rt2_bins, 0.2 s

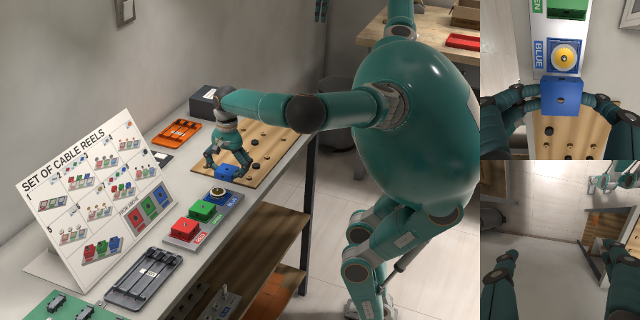R 334 -508 275, 0 0 -100, 0 100 0, 126, tips 0 -75 146, 12 74 147, -12 74 147. L 473 335 69, 0 0 -100, 98 -20 0, 49, tips 0 35 133, 12 -32 131, -12 -32 131. Base. Camera 58 1808 1058, 21 -82 -53, -97 -25 0

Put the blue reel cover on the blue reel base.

0 128 128 128 128 128 128 0 128 128 128 128 128 128 128 128 128 135 153 126 128 128 128 185 128 128 128 128 128 128 128 128 128 128 128 128
